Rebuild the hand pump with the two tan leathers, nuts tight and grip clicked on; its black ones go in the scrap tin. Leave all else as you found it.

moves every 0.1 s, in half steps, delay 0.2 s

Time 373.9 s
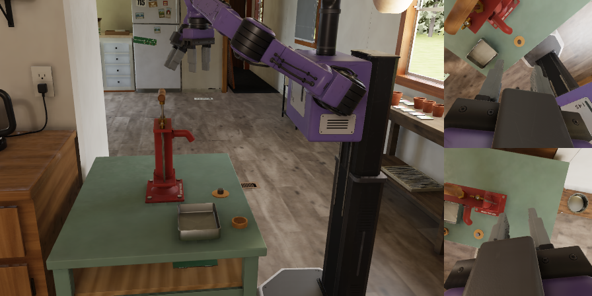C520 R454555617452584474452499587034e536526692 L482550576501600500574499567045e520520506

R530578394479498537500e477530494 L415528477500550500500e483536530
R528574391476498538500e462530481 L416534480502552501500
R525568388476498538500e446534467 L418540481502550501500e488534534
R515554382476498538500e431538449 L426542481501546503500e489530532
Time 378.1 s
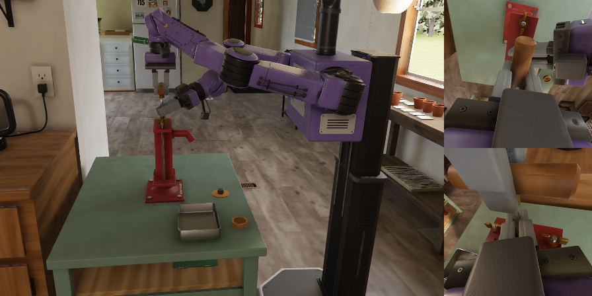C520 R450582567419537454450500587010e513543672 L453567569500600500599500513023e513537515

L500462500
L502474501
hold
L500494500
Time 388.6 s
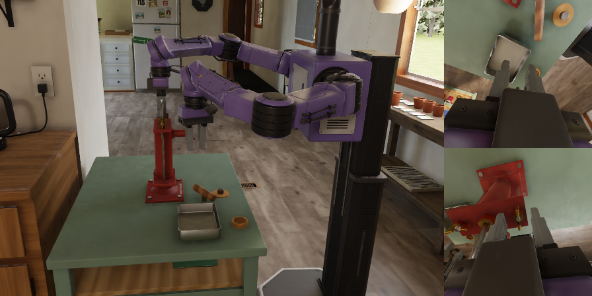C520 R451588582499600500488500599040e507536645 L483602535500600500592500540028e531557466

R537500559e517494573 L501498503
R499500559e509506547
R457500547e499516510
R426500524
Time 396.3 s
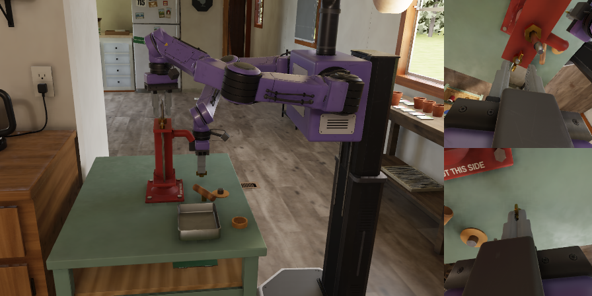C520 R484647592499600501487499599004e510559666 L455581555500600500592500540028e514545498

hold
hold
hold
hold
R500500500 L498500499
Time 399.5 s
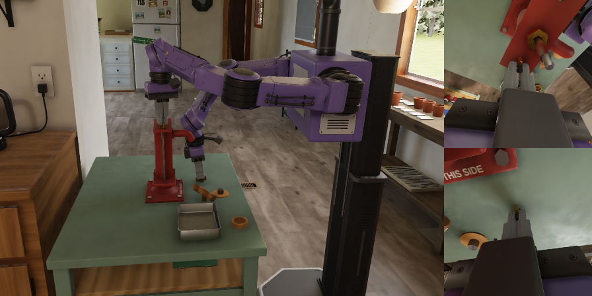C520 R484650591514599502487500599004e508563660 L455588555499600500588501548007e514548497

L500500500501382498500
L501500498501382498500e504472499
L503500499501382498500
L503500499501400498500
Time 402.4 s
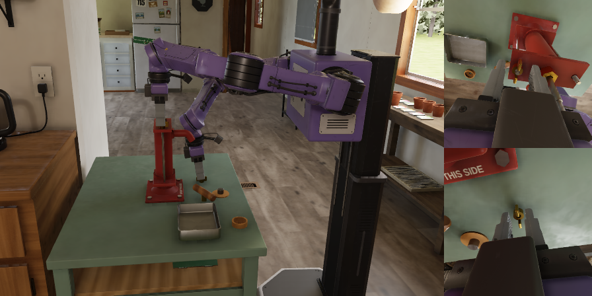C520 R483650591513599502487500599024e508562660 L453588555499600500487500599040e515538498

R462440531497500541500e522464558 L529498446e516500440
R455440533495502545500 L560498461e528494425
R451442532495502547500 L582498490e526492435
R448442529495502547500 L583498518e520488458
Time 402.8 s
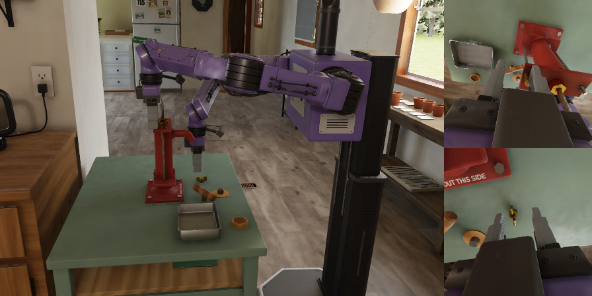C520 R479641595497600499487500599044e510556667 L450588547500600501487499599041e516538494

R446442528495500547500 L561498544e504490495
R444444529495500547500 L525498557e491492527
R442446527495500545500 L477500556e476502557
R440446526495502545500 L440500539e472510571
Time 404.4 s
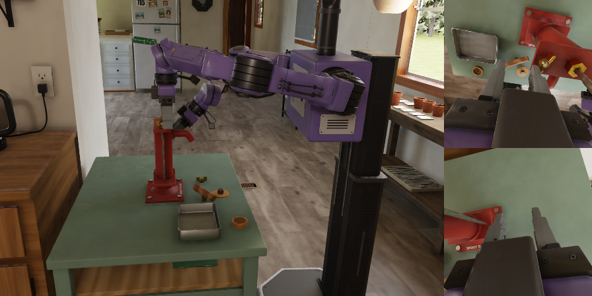C520 R453615606430571492489500599044e521551685 L462588547499600500487500599040e520537486

L420500511e476518564
L417500482e484518547
L441500455e494514513
L478500442
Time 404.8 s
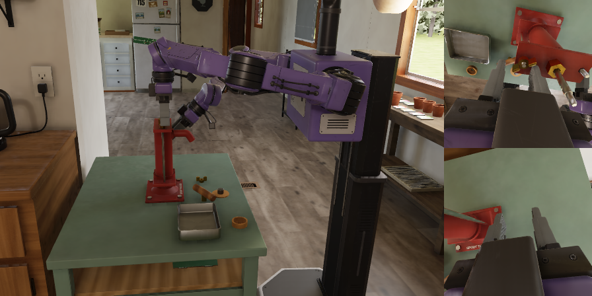C520 R453615607430571492489500599044e521551685 L456587554500600500487500599040e516537496

L525500445
L560498459
L582498490e530488430
L583498518
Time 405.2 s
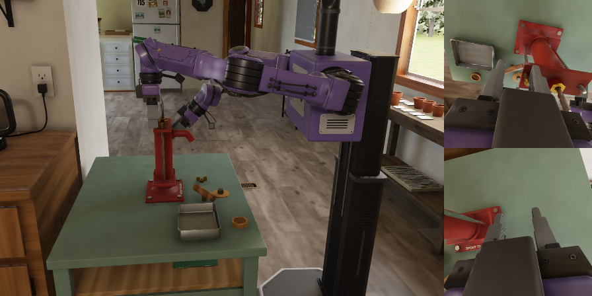C520 R453615607430571492489500599044e521551686 L450588547500600500487500599041e516539495

L561498544
L525498557
L479500550
L447500537e474510563
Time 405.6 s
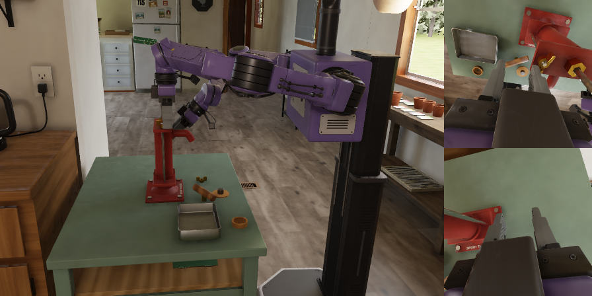C520 R453615606430571492489500599044e521551686 L461587547499600500487500599040e520536486

L449498525
L466498520
L485500514
hold
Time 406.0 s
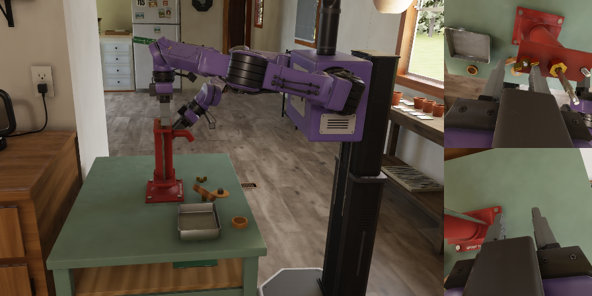C520 R453615607430571492489500599044e521551685 L457587554500600500487500599040e516537495

L499498502
hold
hold
L500500500500500500476
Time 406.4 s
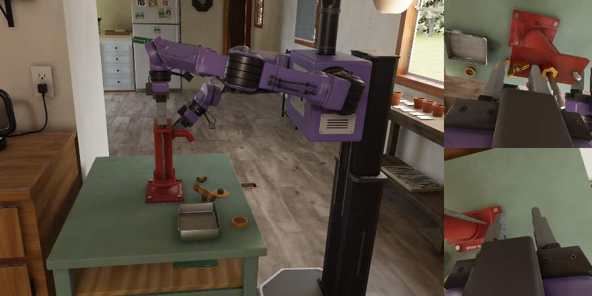C520 R453615607430571492489500599044e521551686 L455587555500600500487500599040e515537497

L500500500
hold
hold
L500500500500500500484
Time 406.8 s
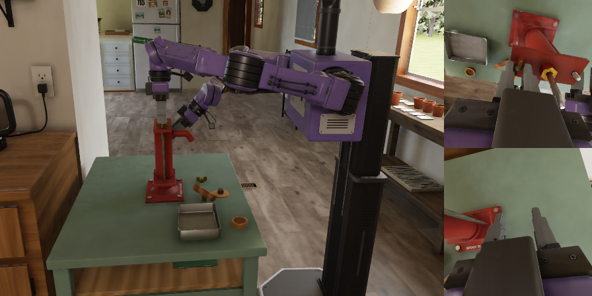C520 R453615607430571492489500599044e521551686 L455587555500600500487500599016e515537497

hold
hold
L500490500
L500476500
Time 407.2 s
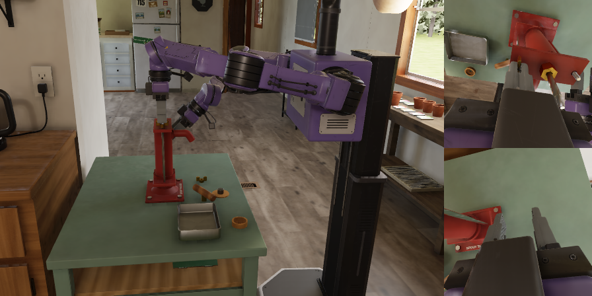C520 R453615607430571492489500599044e521551686 L455587555500600500487500599004e515537497

L500464500
L500460500
L500466500
L500478500
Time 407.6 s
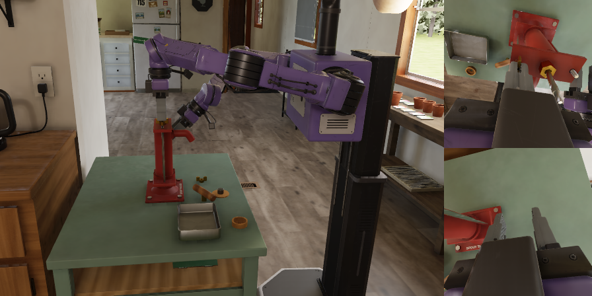C520 R453615607430571492489500599044e521551686 L455584555500600500487500599004e516535498

hold
hold
hold
R503498499 L501500496
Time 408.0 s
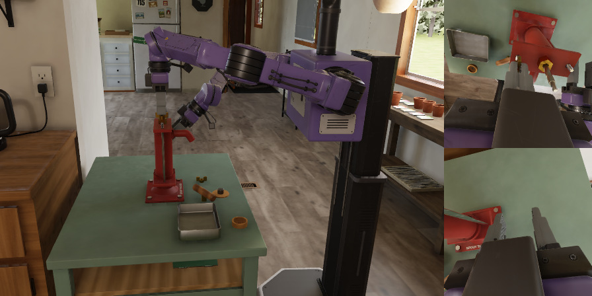C520 R453615607430571492489500599044e521551685 L455580555500600500487500599004e516533499

R514484490 L503500473e504508476
R529464478 L502504446e508512456
R546440463 L502518412e517518430
R559422450 L503534391e524526417
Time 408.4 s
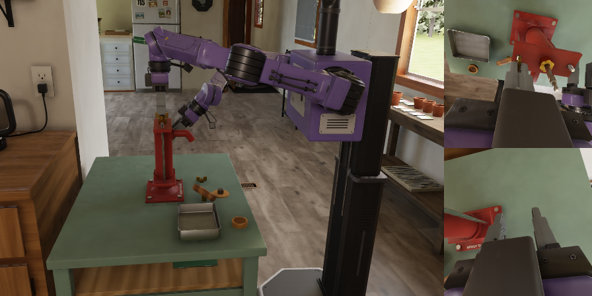C520 R454614606430571492489500599044e521551685 L455580554500600500487500599004e516533498

R563412439 L503558385
R562410430 L503578387
R554416417e467450440 L502594395
R545426405e461452423 L502602401
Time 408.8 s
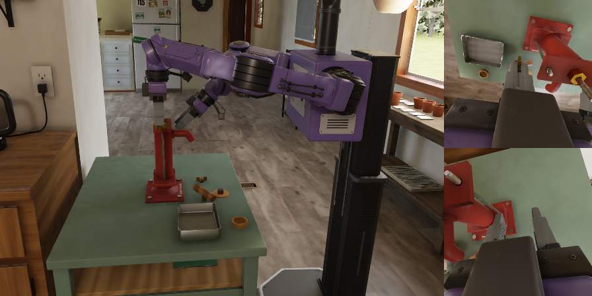C520 R463602598430571492489500599044e520546684 L455586537500600500487500599004e520537486

R534452393e454462404 L502608406
R525480390e454472393 L502610408
R516506402e461488402 L501612410e527558450
R511516424e471498418 L502614412e529558459
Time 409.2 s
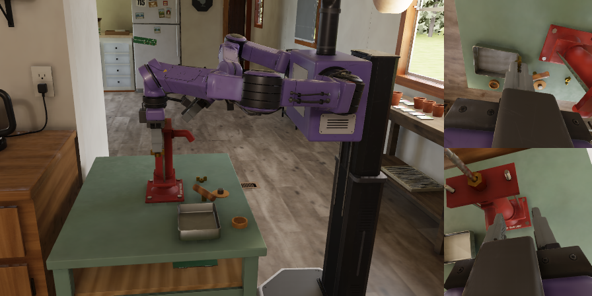C520 R470591584430571492489500599044e515538673 L456602522500600500487500599004e524545475

R507516454 L502614414e529556465
R503508478 L503614417e527552471
L502616420e522552480
L502618425
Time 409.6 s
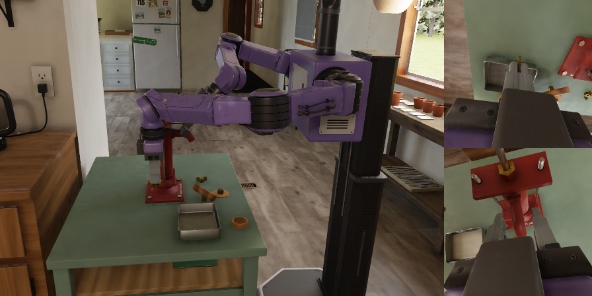C520 R472593572430571492489500599044e509536659 L456620507500600500487500599004e529554468

L502618437
L502612450
L500592468
L499568483
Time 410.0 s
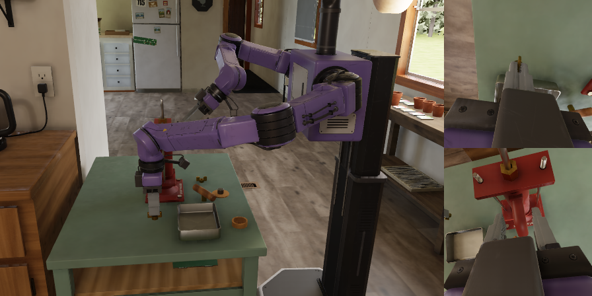C520 R472593571430571492489500599044e509536658 L456639496501600500487500599004e531562466

L500540494
hold
hold
hold
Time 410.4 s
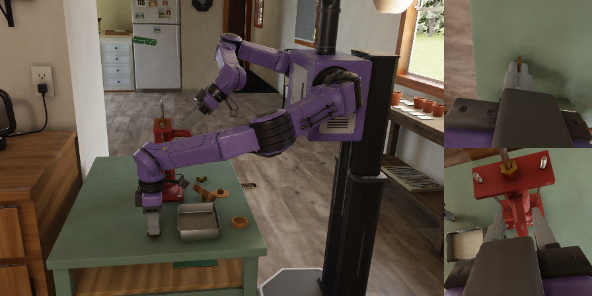C520 R472593571430571492489500599044e509536658 L456650493500600500487500599004e531567467

hold
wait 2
R492514499500498500500 L500500500499500502520
R484528497
R476540496
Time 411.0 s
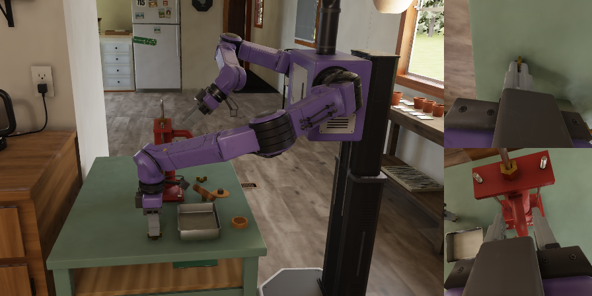C520 R472593571430571492489500599044e509536658 L456651493500600500487500599004e531567468

R474544495500498500500e492532497 L499496502
R473542497 L499474504
R477538499 L497444509e503486492
R485524499 L489414526500498500500
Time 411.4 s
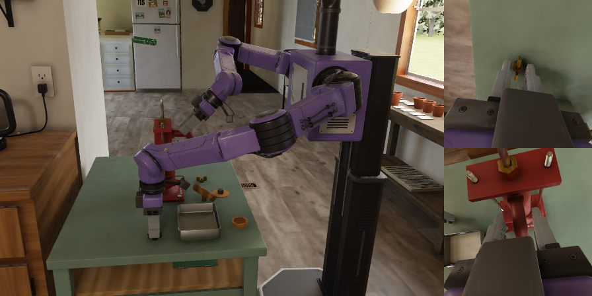C520 R468599571430571491488500599044e508539657 L456650493499600500487500599024e531567467

R494514500499500502460 L483394545500496500522
R497506501499500502460 L474388565
R497502501500500500467 L468390582501496498500e464458538
L465394592501496498500e458458549
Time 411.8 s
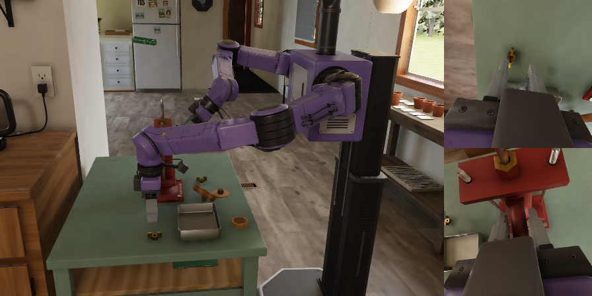C520 R466603570430571491487500599027e507543656 L454637497499600500486500599045e531563467

L463398597501494498500e454460560
L461400601500494500500e453460569
L461400603500494500500e455458578
L461402603500494500500e453458588
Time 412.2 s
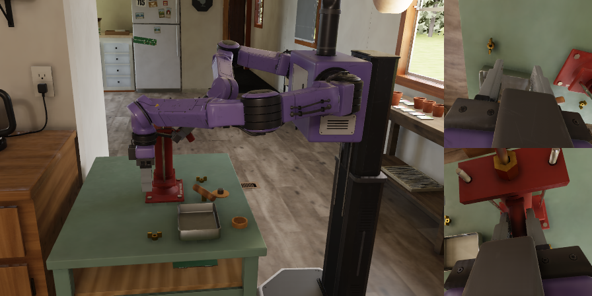C520 R466603570430571491487500599027e507543656 L449620511500600500483500599046e525556473

L463404604e458460593
L466406607500496500500
L473408609500496500500
L485410613500496500500
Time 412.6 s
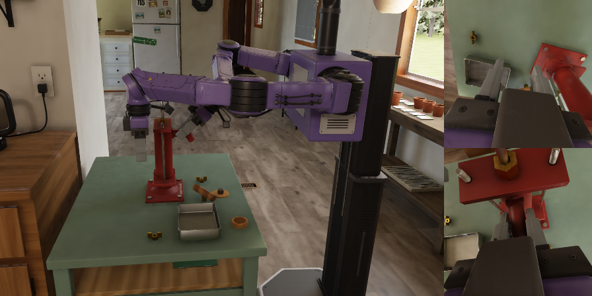C520 R466603570430571491487500599027e507543656 L442605528500600500480500598046e517550486

L496414617e485462600
L511426624e491468594
L525440627500502500500e499472584
L540458619500508500500e503476560
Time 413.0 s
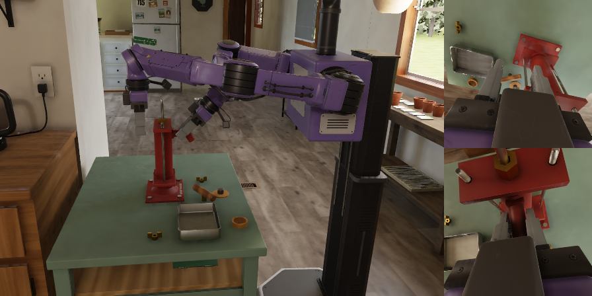C520 R466603570430571491487500599027e507543656 L440590546500600500478500598046e513543503

L553472605500512500500e503480535
L561482576500512500500e504482501
L560490546500512500500
L545496522
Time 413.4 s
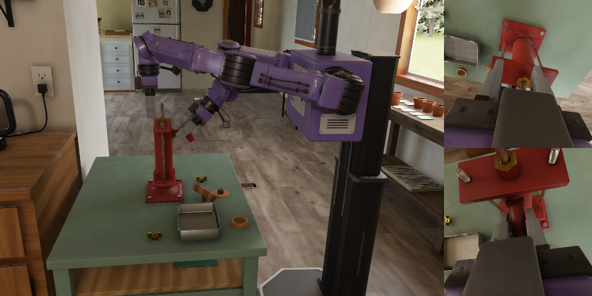C520 R466603570430571491487500599027e507543656 L446583564500600500482500598046e513539514

hold
hold
hold
hold
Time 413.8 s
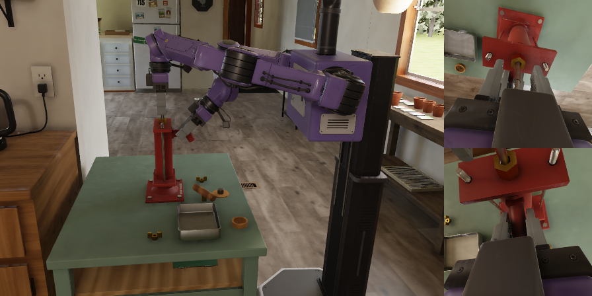C520 R466603570430571491487500599027e507543657 L453582569500600500486500599046e513536511

hold
L500518500
L500534500500502500500
L500548500
L499546502
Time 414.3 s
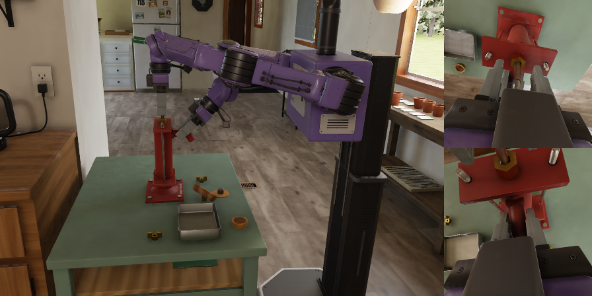C520 R466603570430571491487500599027e507543657 L453584569500600500486500599046e513536511

L500534500
hold
hold
hold
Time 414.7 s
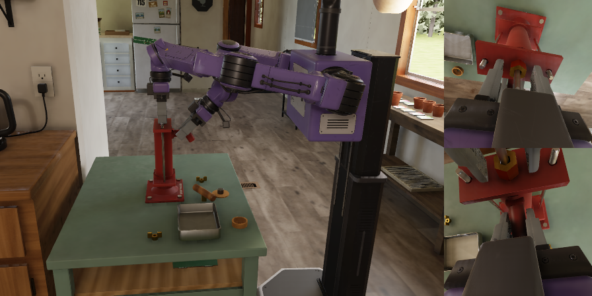C520 R466603570430571491487500599027e507543657 L453590569500600500487500599046e513539510

hold
L499500502500500500460
L499500502500500500460
L499500502500500500471
hold
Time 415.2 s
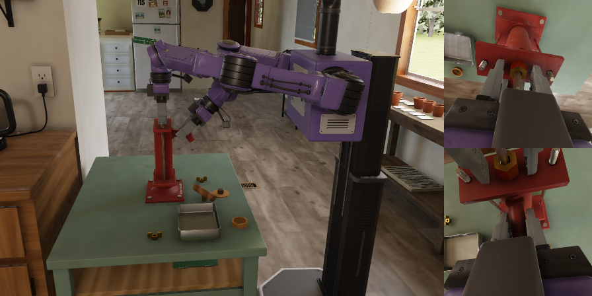C520 R466603570430571491487500599027e507543657 L453591569500600500487500599029e513539510

L500490500e501502498
L500472500e501494503
L500446500e504480506
L500420500e506466515
L500398500
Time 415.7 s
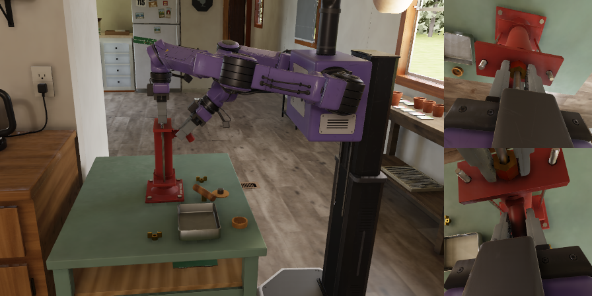C520 R466603570430571491487500599027e507543657 L453590569500600500487500599028e513540510

L499388502
L500390500
L500404500
L500430500
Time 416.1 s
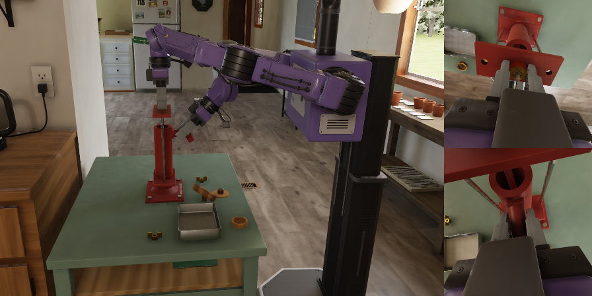C520 R466603570430571491487500599027e507543656 L453576569500600500487500599028e514533512

L500458500e506488513
hold
hold
hold
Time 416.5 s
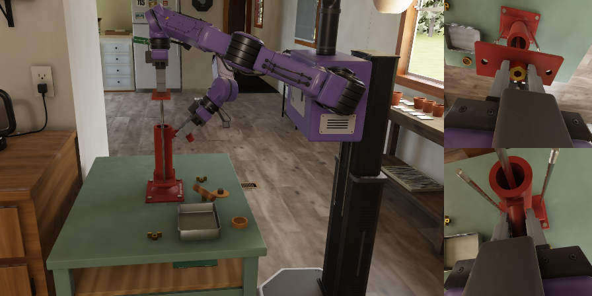C520 R466603570430571491487500599027e507543656 L453564569500600500487500599028e516527516

L500496500
hold
hold
R500484500 L501486473
R500464500 L502478444
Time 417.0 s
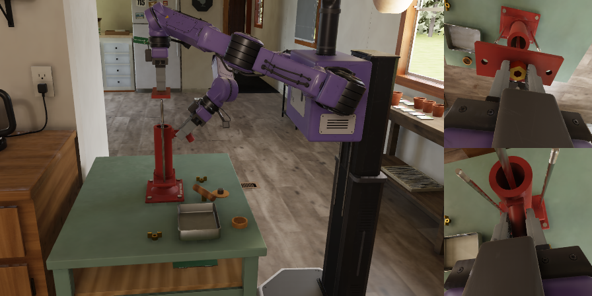C520 R466603570430571491487500599027e507543656 L453563569500600500487500599028e516528516

R500438500 L501476403
R503418499e510462508 L506486377e512500396
R505404497e512458508 L507512367
R505388497e514454509 L506544369
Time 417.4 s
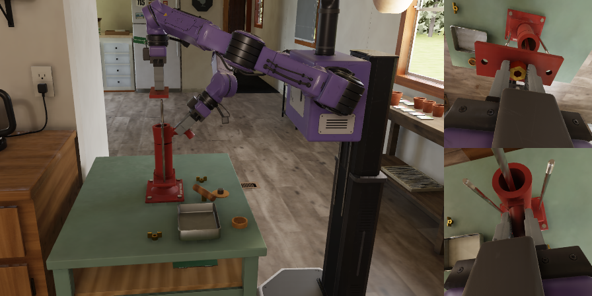C520 R465598571431571491487500599023e508541657 L453561560500600500487500599028e517526510

R504384499 L502578382
R502382501 L497600398
R502384501e518452504 L493616415e512568428
R504388501 L492626432e509574444
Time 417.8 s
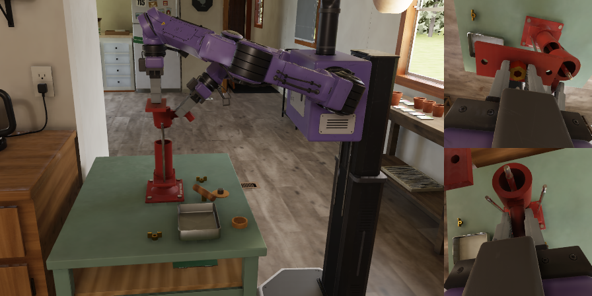C520 R466582570431572491487500599024e510534658 L453569539500600500487500599028e519531492

R504400499 L488634449e505576461
R502418501 L484638461e499572478
R502446501 L479640470e497572490
R502468501 L477642475e494570500
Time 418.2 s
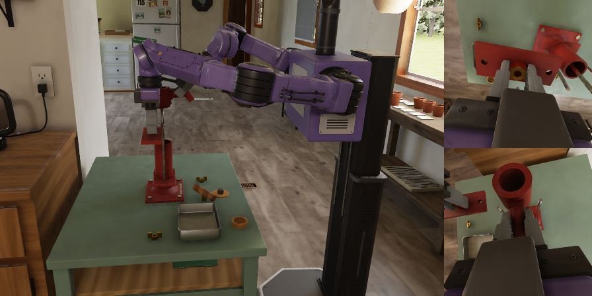C520 R466566570431572491487500599024e513527659 L451590528500600500487500599028e521542482

L475642479500500500500e495570509
L476642483e488570521
L478642484e492570525
L479642487
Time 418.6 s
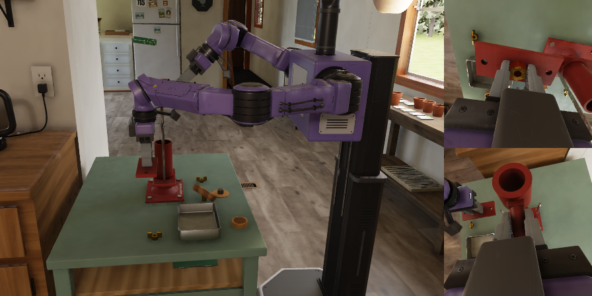C520 R465561570431572491487500599024e514524659 L447613524500600500487500599028e520553481

L482636490
L485624493
L491600497
L496572499e497540528
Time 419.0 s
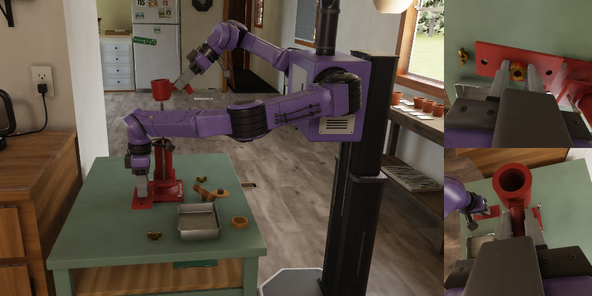C520 R465561570431572491487500599024e514524659 L443637522501600500487500599028e518564486

L499540502
hold
hold
hold
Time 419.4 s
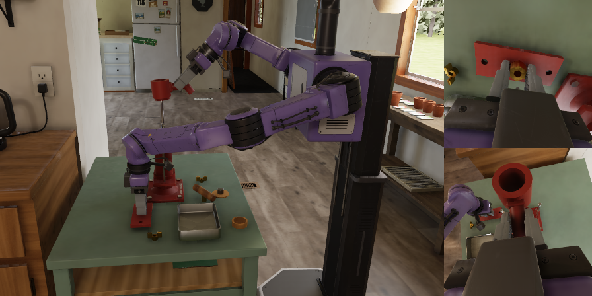C520 R465561570431572491487500599024e514524659 L442649521501600500487500599028e518571491

hold
hold
hold
R504494501
R506494502
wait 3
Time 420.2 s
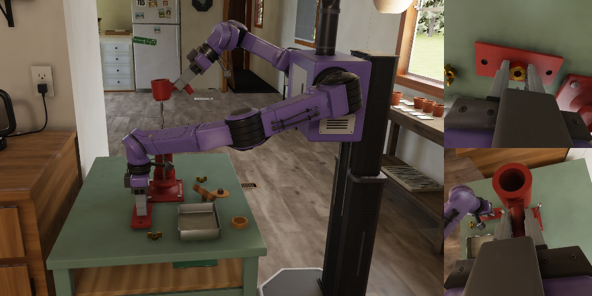C520 R466561570431572491487500599024e514524659 L442649521500600500487500599028e518572491

L502494501
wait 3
R501470504499500504500 L502494501500500500518
R495450513501502504500 L502498501
R484448535499506508500
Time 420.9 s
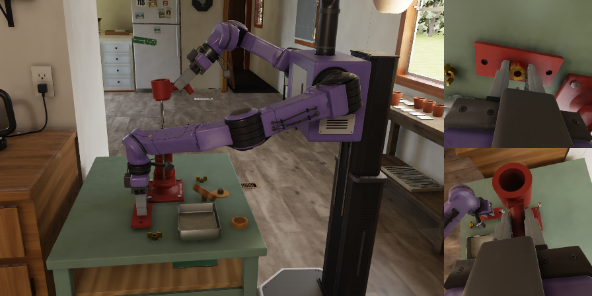C520 R466561570431572491487500599024e514524659 L442649521500600500487500599028e518572491

R470470557499510508500e511504535 L502498501
R457514576499514510500e506530551 L500474500499500502500
R451552587501516509500 L497444503499500504500
R454586586501516509500 L490408509499500510500
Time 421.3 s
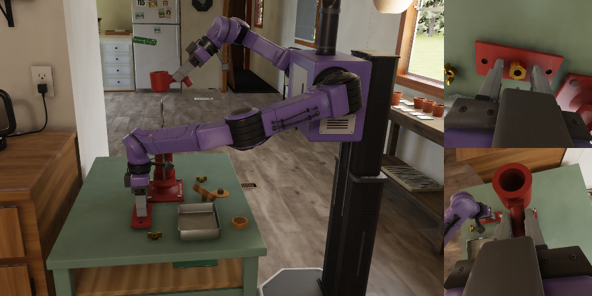C520 R464555575429570493490500599024e516522661 L443649521500600500487500599046e518572491

R458602579501514509500 L485382518499500516500e502450469
R465614573501514509500e500564544 L478366526497502522500
R467620567501514509500 L473360535498502525500
R467622565502514507500 L469356542497504527500
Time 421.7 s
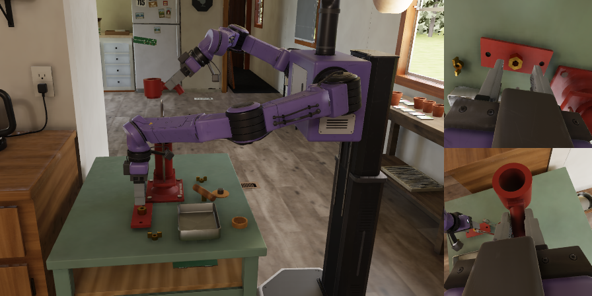C520 R455566588426567499498499600024e516530670 L441637523496600499487500599046e518566487

R468624563502512507500e501538517 L466356543497504527500e494438506
R471624562502512507500e500562519 L466356545497504527500e492442512
R471624560502512507500e500568519 L467356548497504527500e490442522
R471622562501512509500 L464356549497504527500e490444530
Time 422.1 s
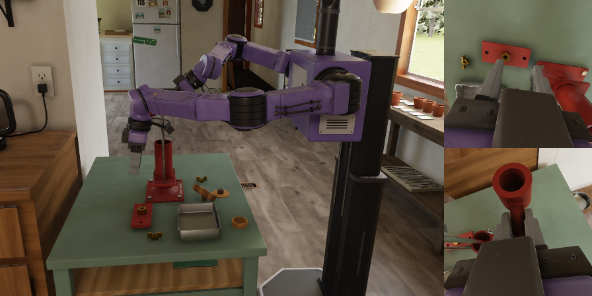C520 R449586598423564505506499600024e516539675 L436615528482598498489500599046e518556485

R471624562501512509500 L464356551497504527490e493442533
R471624560501512509500 L464356551499504527500e491444539
R472626558502512507500 L464356551499504527500e493444544
R473626554502512507500 L465356554499502527500e492446554
